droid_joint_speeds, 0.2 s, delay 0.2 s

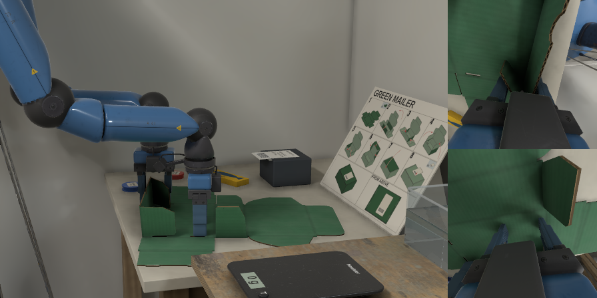R joints -17 17 67 0 -84 23, 508 -81 865, 0 0 -100, -10 -99 0, 66. L joints -21 0 90 0 -91 -75, 412 90 875, 0 0 -100, -99 10 0, 51. Torso joints 830. Base. Camera 398 -1513 1379, 11 97 -23, 99 -11 0

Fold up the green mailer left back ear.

[0.01, 0.01, -0.02, 0.00, 0.01, -0.01, 0.29, 0.35, 0.22, -0.21, 0.01, 0.00, 0.55, 0.89, 0.000, 0.000, 0.000, 0.00]
